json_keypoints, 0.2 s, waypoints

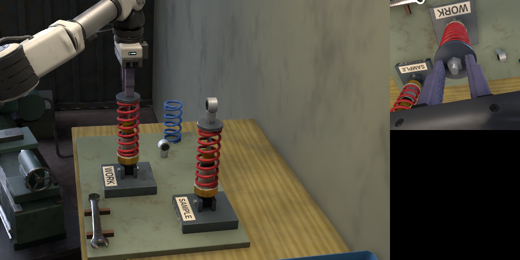R 676 22 277, 0 0 -100, -19 98 -1, 28. Base. Camera 709 -1298 798, 9 90 -43, 100 -8 5
{"arm": {"points": [675.5, 22.6, 397.3, 680.6, -1.6, 277.5, 671.3, 45.7, 277.2]}, "base": [0.0, 0.0, 0.000]}

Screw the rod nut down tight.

{"arm": {"points": [675.4, 22.6, 397.5, 678.7, 7.7, 277.5, 673.1, 36.3, 277.4]}, "base": [-0.1, -0.1, 0.000]}
